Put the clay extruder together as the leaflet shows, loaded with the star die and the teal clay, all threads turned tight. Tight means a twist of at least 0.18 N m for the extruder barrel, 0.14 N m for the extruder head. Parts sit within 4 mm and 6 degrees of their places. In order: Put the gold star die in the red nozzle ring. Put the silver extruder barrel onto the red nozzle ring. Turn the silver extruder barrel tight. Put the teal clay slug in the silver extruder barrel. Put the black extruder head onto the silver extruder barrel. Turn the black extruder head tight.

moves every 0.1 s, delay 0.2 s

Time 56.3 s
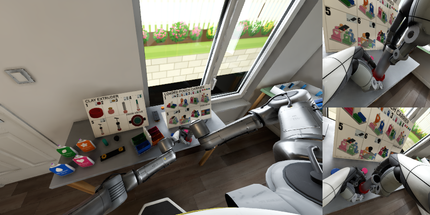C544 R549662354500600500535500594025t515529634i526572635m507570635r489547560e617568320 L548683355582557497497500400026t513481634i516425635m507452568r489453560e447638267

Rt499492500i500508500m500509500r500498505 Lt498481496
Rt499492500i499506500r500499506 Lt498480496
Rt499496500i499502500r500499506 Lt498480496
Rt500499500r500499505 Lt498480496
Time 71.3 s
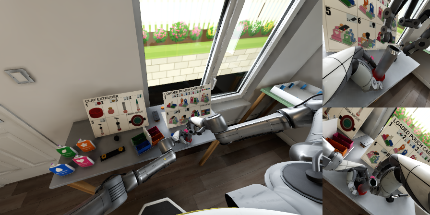C544 R548654353500600500459500591032t515527634i526575636m507575636r489543571e631557306 L548683355582557498497500400026t513481634i517425635m507452568r489453560e447638267

R499483498 Lt500480496
R499488498 Lt500480496
Lt500480496
Lt500480496
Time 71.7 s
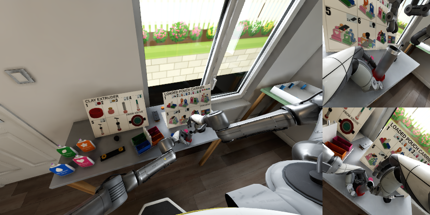C544 R548649353500600500459500591032t515527634i526574636m507575636r489543571e631553305 L548683355582557498497500400026t513481634i517425635m507452568r489453560e447638267

Lt500480496
R499499499 Lt500480496
Re496491506 Lt500480496
Re490483512 Lt500480496
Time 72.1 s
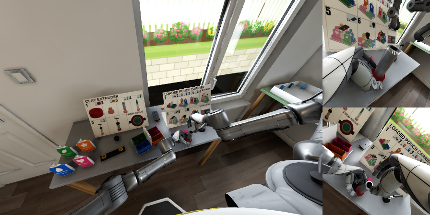C544 R548647353500600500459500591032t515527634i526574636m507575636r489543571e631552305 L548683355582557498497500400026t513481634i517425635m507452568r489453560e447638267

Re489481513 Lt500480496
Re489483512 Lt500480496
Re487482513 Lt500480496
Re486480514 Lt500480496
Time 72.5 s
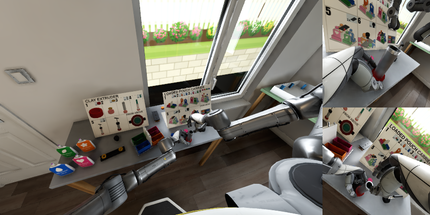C544 R548647353500600500459500591032t515527634i526574636m507575636r489543571e628546309 L548683355582557498497500400026t513481634i517425635m507452568r489453560e447638267

Re483481515 Lt500480496
Re484481514 Lt500480496
Re487485511 Lt500480496
Lt500480496
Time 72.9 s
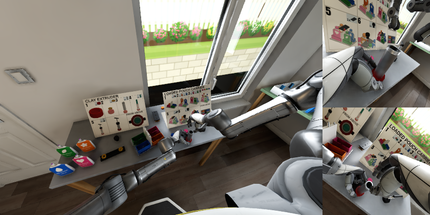C544 R548647353499600500459499591032t515527634i526574636m507575636r489543571e623538314 L548683355582557498497500400026t513481634i517425635m507452568r489453560e447638267

Lt500480496
Lt500480496
Lt500480496
Lt501480496
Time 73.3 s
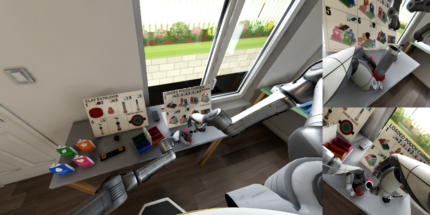C544 R549647353500600500459500591032t515527634i526574636m507575636r489543571e620534317 L548683355582557498497500400026t513481634i517425635m507452568r489453560e447638267

Rt500497501i500504501m500497498 Lt501480496
Rt498488502i498515502m499484488 Lt501480496
Rt496475501i496527501m499473469 Lt501480496
Rt496473499i493530498m499477456 Lt501480496
Rt496475497i494522497m501489460 Lt501480496
Ri495511497m501497480 Lt501480496
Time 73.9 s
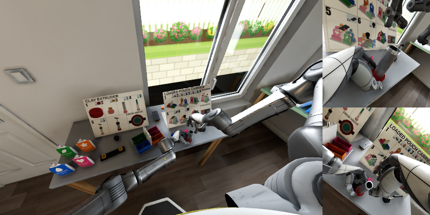C544 R548647353500600500459500591038t513519636i525584637m506564628r489543571e620534317 L548683355582557498497500400026t513481634i517425635m507452568r489453560e447638267

Rm501499493 Lt501480496
Rm500500496 Lt501480496
Lt501480496
Lt501480496
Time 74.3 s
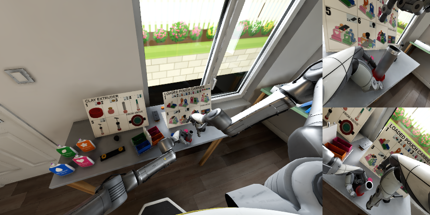C544 R548647353500600500459500591072t509491633i517611635m507546584r489543571e620534317 L548683355582557498497500400026t513481634i517425635m507452568r489453560e447638267

Lt501480496
Lt501480496
Lt501480496
Lt501480496
Lt501480496
Lt501480496
R500499499t501504501i500494501 Lt501480496
R503499501500495500500t501507501i499490501e505502495 Lt501480496
R507500504500489500500t502510501i500488501e511504489 Lt501480496
R514501509500481500500t502510500i500494500e517509482 Lt501480496
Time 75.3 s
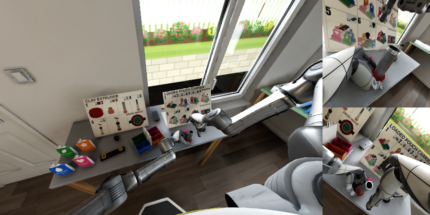C544 R548647353500600500459500591073t509490633i517612634m506547580r489543571e620534317 L548683355582557498497500400026t513481634i517425635m507452568r489453560e447638267

R520501514500472500500t502510500i500494500e520508479 Lt501480496
R524501517500467500500t500501500 Lt501480496
R526502517500465500500t500505500i500490500m500500498r500501498 Lt501480496
R526502516500464500500t500501500i500499500m500501500r500500501 Lt501480496
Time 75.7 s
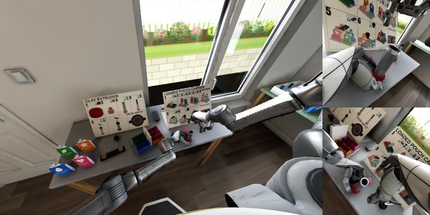C544 R554648357500600500435500576053t511503634i516599635m506547580r489543571e626536310 L548683355582557498497500400026t513481634i517425635m507452568r489453560e447638267

R525501515499464500500t500503500i500497500r500500501 Lt501480496
R523500515499464501500i500503500m500500501 Lt501480496
R520500514500464501500i500502500 Lt501480496
R518501513500464500500 Lt501480496
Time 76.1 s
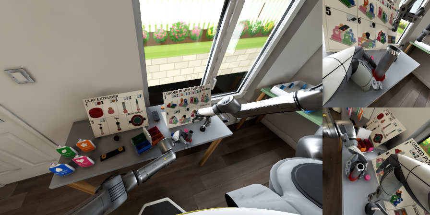C544 R565649365501600500405501532048t511506634i516593635m506547580r489543571e630544306 L548683355582557498497500400026t513481634i517425635m507452568r489453560e447638267

R516501512500464499500 Lt501480496
R515502511499464499500 Lt501480496
R514504511499464499500 Lt501480496
R513505511500465499500 Lt501480496
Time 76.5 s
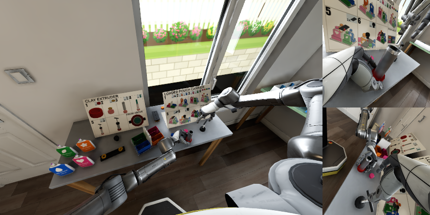C544 R574650371500600501402500479048t511507634i516595635m506547580r489543571e624551314 L548683354582557498497500400026t513481634i517425635m507452568r489453560e447638267

R512506510500467499500 Lt501480496
R509505508500475499500 Lt501480496
R505504505500484499500 Lt501480496
R502502502500491499500 Lt501480496
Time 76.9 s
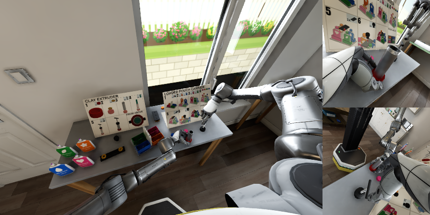C544 R580652375499600500426500433048t511507634i516595635m506547580r489543571e613558324 L548683354582557498497500400026t513481634i517425635m507452568r489453560e447638266

Lt501480496
Lt501480496
Lt501480496
R499499498500501499500 Lt501480496
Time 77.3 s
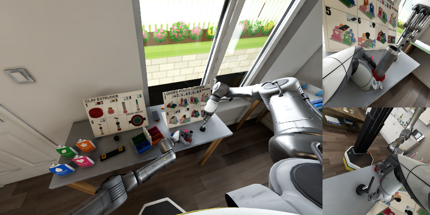C544 R582654377499600500437499422048t511507634i516595635m506547580r489543571e608561328 L548683354582557498497500400026t513481634i517425635m507452568r489453560e447638266

R499501498500503499500 Lt501480496
R499505498500505499500 Lt501480496
R500510498500505500500 Lt501480496
R500513498501503500500t500499500i500498500 Lt501480496
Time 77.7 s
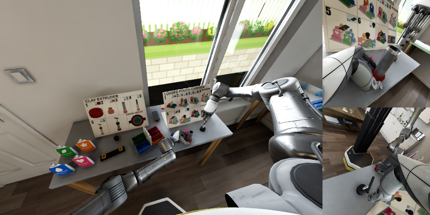C544 R582654377500600500436500423048t511507634i516595635m506547580r489543571e608561328 L548683354582557498497500400026t513481634i517425635m507452568r489453560e447638266

R499511498t500503500i500495500 Lt501480496
R499507498500501500500i500495500 Lt501480496
R499503499i500495500 Lt501480496
Rt500503500i500495500 Lt502480496
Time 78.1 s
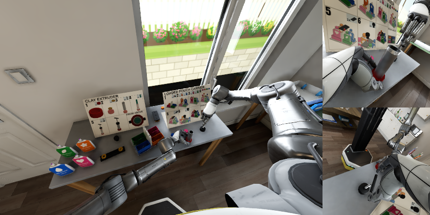C544 R582660377501600500432500427047t511507634i516593635m506547580r489543571e608565327 L548683354582557498497500400026t513481634i517425635m507452568r489453560e447638266

R499499498i500495500 Lt502480496
Ri500495500 Lt502480496
Rt500502500i500495500 Lt502480496
Ri500499500 Lt502480496
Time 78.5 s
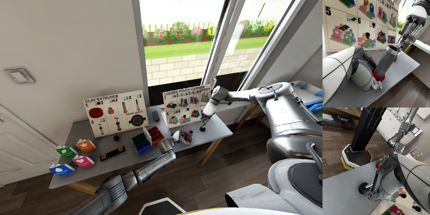C544 R582661377500600500432500427040t512510634i516587635m506547580r489543571e607566327 L548683354582557498497500400026t513481634i517425635m507452568r489453560e447638266

Rt499499500i500498500 Lt502480496
Rt500506499i501491499m500500498r500500498 Lt502480496
R499498498t500513499i501484498m500500496r500500497 Lt502480496
R499493498t501516498i502483497r500500497 Lt502480496
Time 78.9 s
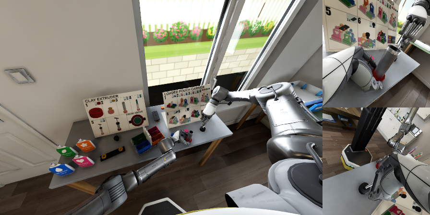C544 R582661377500600500432500427039t512511634i516585635m506547580r489543571e607566328 L548683354582557498497500400026t513481634i517425635m507452568r489453560e447638266

R499487498500499500500t501519498i502483497m500500497r500500497 Lt502480496
R498483498500494500500t501519498m500500497r500500497 Lt502480496
R495480497500487500500t501518498i501483497m500500497r500500497 Lt502480496
R492478496500478500500t501518498m500500497r500501497e486484511 Lt502480496
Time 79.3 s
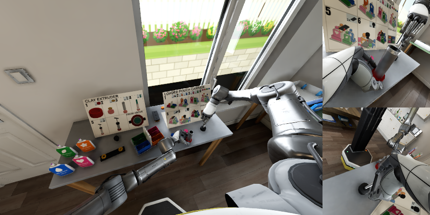C544 R582659377501600500432500427037t512512634i517582635m506547576r489543568e608564327 L548683354582557498497500400026t513481634i517425635m507452568r489453560e447638266

R489476494500470500500t501518498m501500497r500501497e483482513 Lt502480496
R486476493500465499500t501518498m501500497r500501497e481482514 Lt502480496
R485477492499464499500t501518498m500500497r500501497 Lt502480496
R484478490499464499500t501518498m500501497 Lt502480496
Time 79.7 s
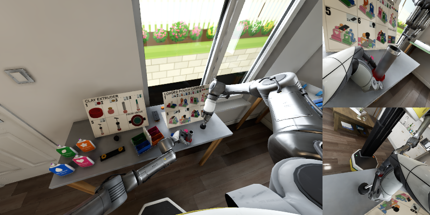C544 R580651376500600500452500412036t512512634i516582635m506547573r489544564e604556330 L548683354582557498497500400026t513481634i517425635m507452568r489453560e447638266

R482478488499464499500t501518498r500501498 Lt502480496
R480477486499464499500t501518498r500502499 Lt502480496
R477477485499464499500t501518498m500501499 Lt502480496
R476479483499464499500t501518498 Lt502480496
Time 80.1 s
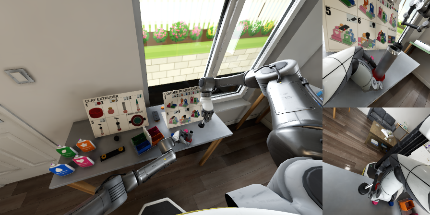C544 R573641372500600501510501401037t512512634i516582635m507548568r489545561e599547334 L548683354582557498497500400026t513481634i517425635m507452568r489453560e447638266

R475481481499463500500t501518498e484477505 Lt502480496
R475484481499464500500t501518498 Lt502480496
R477487482499464499500t501518498 Lt502480497
R480492483499464499500t501518498 Lt502480497
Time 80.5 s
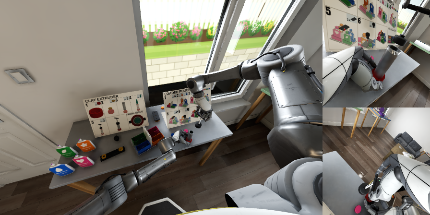C544 R565634367500600501555500416037t512512634i516582635m507549568r489547560e595536335 L548683354582557498497500400026t513481634i517425635m507452568r489453560e447638266

R483495485499464499500t501518498 Lt502480496
R485497487499465500500t501518498 Lt502479496i502519495
R486499488499465500500t501518498e489489502 Lt502479496
R488500490500466500500t501518498 Lt502479496
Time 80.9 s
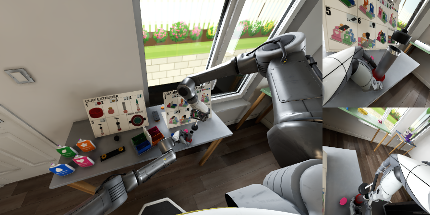C544 R555630359501600500593499463037t512512634i516582635m507549567r489547560e589529336 L548683354582557498497500400026t513481634i517426635m507452568r489453560e448638266

R490501491500468500500t501518498 Lt502479496
R493501493500475500500t501518498 Lt502479496
R495501495500484500500t501518498 Lt502479496
R497500497500493500500t501518498 Lt502479496
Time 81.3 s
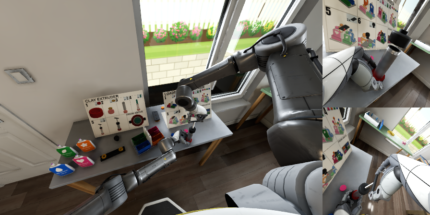C544 R550630355500600500599500514037t512512634i516582635m507549567r489547560e586525337 L548683354582557498497500400026t513481634i516425635m507452568r489453560e448638267

Rt501518498 Lt502479496
R499498498t501518498 Lt502479496
Rt500518498 Lt502479496
Rt500518498 Lt502479496
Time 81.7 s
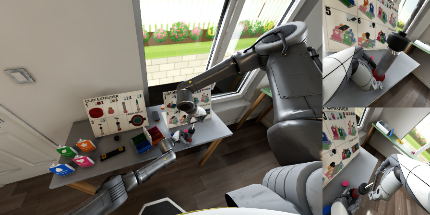C544 R549631354500600499596500529037t512512634i516582635m507549567r489547560e586524337 L548683354582557498497500400026t513481634i516425635m507452568r489453560e448638267

R500499499t500518498 Lt502479496
R501500499t500518498 Lt502479496
R501501498t500518498 Lt502479496
Rt500518498 Lt502479496
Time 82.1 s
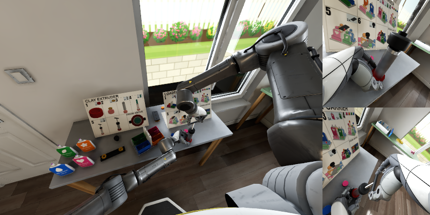C544 R549631354500600500596500529037t512512634i516582635m507549567r489547560e586524337 L548683354582557498497500400026t513481634i516425635m507452568r489453560e448638267

Rt500518498 Lt502479496
Rt500518498 Lt502479496
Rt500518498 Lt502479496
R499499499t500518498 Lt502479496
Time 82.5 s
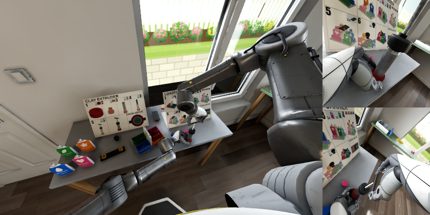C544 R550632354500600500596500529037t512512634i516582635m507549567r489547560e586525337 L548683354582557498497500400026t513481634i516425635m507452568r489453560e448638267

Rt500518498 Lt502479496
R499500499t500518498 Lt502479496
R499501499t500518498 Lt502479496
R499501498t500518498 Lt502479496
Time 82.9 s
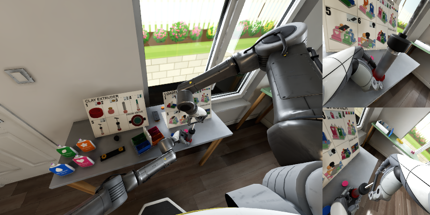C544 R550632354500600500596500529037t512512634i516582635m507549567r489547560e586525337 L548683354582557498497500400026t513481634i516425635m507452568r489453560e448638267

R499502498t500518498 Lt502479496
R499502498t500518498 Lt502479496
R500502499t500518498 Lt502479496
Rt500518498 Lt502479496
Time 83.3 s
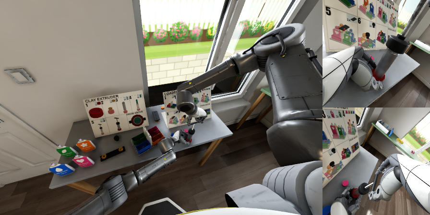C544 R549633354500600500596500529037t512512634i516582635m507549567r489547560e586526337 L548683354582557498497500400026t513481634i516425635m507452568r489453560e448638267

Rt500518498 Lt502480496
Rt500518498i502482497 Lt502479496
Rt500518498 Lt502479496
Rt500518498 Lt502479496
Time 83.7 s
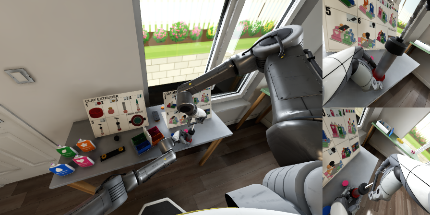C544 R550634354500600499596500529037t512512634i516582635m507549567r489547560e586526337 L548683354582557498497500400026t513481634i516425635m507452568r489453560e448638266

R499499498501511500500t500518498 Lt502479496
R499500498501524500500t500518498 Lt501479496
R500500497500538500500t500518498e497512504 Lt501480496
R500499497500549500500t500518498 Lt501480496
R500499497500554500500t500518498 Lt501479496
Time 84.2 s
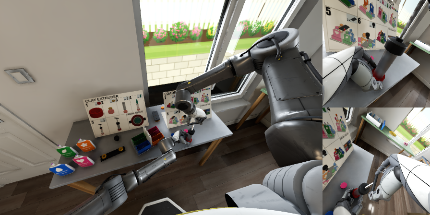C544 R550634354500600500600500505037t512512634i516582635m507549567r489547560e585528338 L548683354582557498497500400026t513481634i516425635m507452568r489453560e448638267

R500500497500555500500t500518498 Lt501479496
R500500497500555501500t500518498e516516496 Lt501479496
R499499496500555501500t500518498 Lt501480496
R499499497500555501500t500518498 Lt501480496
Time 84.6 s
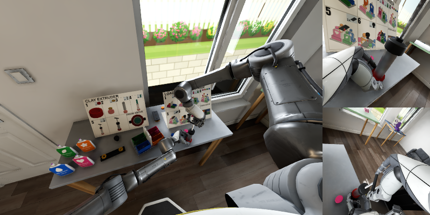C544 R550634353501600500579499439037t512512634i516582635m507549567r489547560e588535338 L548683354582557498497500400026t513481634i516425635m507452568r489453560e448638266

R498500497500555501500t500518498 Lt501479496
R498500498500555501500t500518498 Lt501479496
R498500498500555501500t500518498e534504479 Lt501480496
R498499498501555501500t500518498 Lt501480496
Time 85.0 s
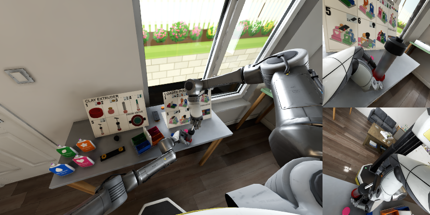C544 R549634352501600500499500400037t512512634i517582635m507549567r489547560e599540334 L548683354582557498497500400026t513481634i516425635m507452568r489453560e447638266

R498499499501554501500t500518498 Lt501479496
R499499499500546501500t500518498 Lt501479496
R499499499500535502500t500514499i501486498 Lt501480496
R498499499501520502500t500505500i500495500 Lt501480496
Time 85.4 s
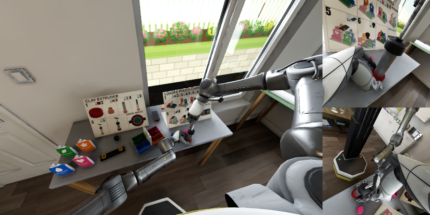C544 R548634352502600500427501431037t512512634i517582635m507549567r489547560e613540324 L548683354582557498497500400026t513481634i516425635m507452568r489453560e447638267

R499498498501507501500t500499500i500501500 Lt501480496
Lt501480496
Rt500499500 Lt501480496
Ri500501500 Lt501480496
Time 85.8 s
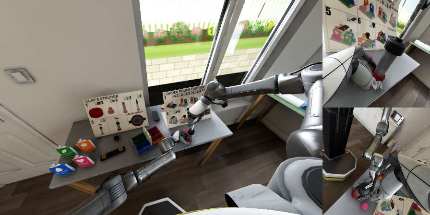C544 R548634353501600500413501451040t512510634i516584636m507549567r489547560e620539318 L548683354582557498497500400026t513481634i516425635m507452568r489453560e447638267

Rt500498500i500503500 Lt501480496
Rt499495500i500508500m500499503r500499503 Lt501480496
Ri500509500m500499506r500499505 Lt501480496
Ri500506500m500499506r500499506 Lt501480496
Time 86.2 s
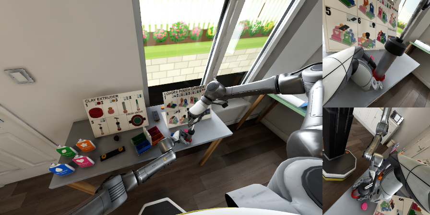C544 R548634353500600500413500451042t512509634i516585636m507549567r489547560e620539317 L548683354582557498497500400026t513481634i516425635m507452568r489453560e447638267

R499497499500493500500t500501500m500500507r500499506 Lt501480496
R500494499500481500500t500499500m500499508r500498506 Lt501480496
R500491499500467500500t501503500i500497500e478498520 Lt501480496
R500488499500455499500t501506500i500493500 Lt501480496
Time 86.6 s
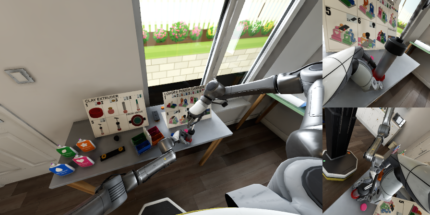C544 R548633353500600500417500444049t511505634i516593636m507548576r489545568e619539318 L548683355582557498497500400026t513481634i516425635m507452568r489453560e447638267

R500489499500448499500t502509500i500490500r500499501 Lt501480496
R500494500500446499500t502511500i500489500 Lt501480496
R501498500500446498500t502510500i500489500 Lt501480496
R501499500500446498500t502509500i500495500e462494522 Lt501480496
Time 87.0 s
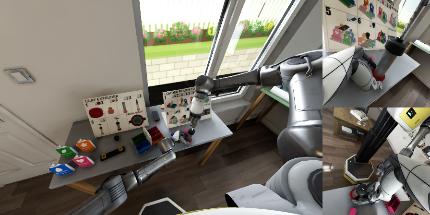C544 R549629352499600501470500404038t512512634i516585636m507547581r489543571e609538327 L548683354582557498497500400026t513481634i516425635m507452568r489453560e447638267

R500499500500446498500t501508500i500495500 Lt501480496
R499498500500446498500t501507500i500496500 Lt501480496
R499498500500447498500t499500500i500494499m500500499 Lt501480496
R499498499501447499500t500510498i501485497m500500497r500501498e478487507 Lt501480496
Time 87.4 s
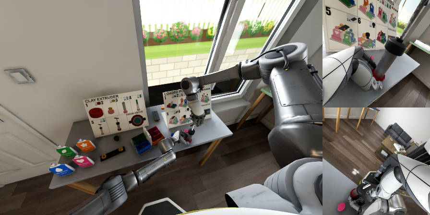C544 R549630353499600500539501408024t514522634i516577636m507547581r489543571e595536335 L548683354582557498497500400026t513481634i516425635m507452568r489453560e448638266

R499499499501446499500t500501500i499500500m499500500r500501500 Lt501480496
R498498499500446499500t500502500i500501500 Lt501480496
R499498499500447499500t500499501i500507501r500499501 Lt501480496
R499499499501447499500i500503501e501482495 Lt501480496
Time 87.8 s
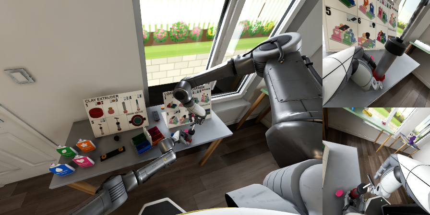C544 R549630353499600500593501464011t515529633i517566634m507547579r489544570e588530337 L548683354582557498497500400026t513481634i516425635m507452568r489453560e448638266

R499499498501446499500 Lt501480496
R499498498501446499500i499501500 Lt501480496
R499498499501447500500e522484485 Lt501480496
R499499498500446500500 Lt501480496
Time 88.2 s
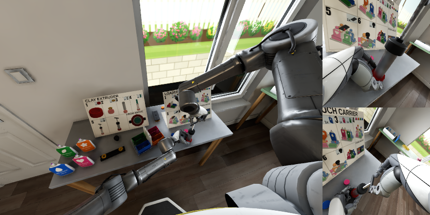C544 R549629354500600500591500542016t515528634i517573636m506547580r489543571e589523335 L548682354582557498497500400026t513481634i516425635m507452568r489453560e448638267

R499501498500452500500 Lt501480496
R499505498501463500500 Lt501480496
R499509498501478501500e519508490 Lt501480496
R499511498501493501500e511515498 Lt501480496
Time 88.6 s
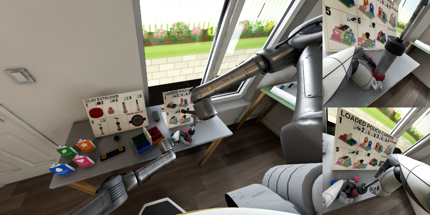C544 R549630354501600499536500593016t515528634i516573635m506547580r489543571e600518328 L548683354582557498497500400026t513481634i516425635m507452568r489453560e448638267

R499509498500508501500e499516506 Lt501480496
R499505499500520500500e488512513 Lt501480496
R499501499500532500500e479512517 Lt501480496
R499499499501542500500 Lt501480496
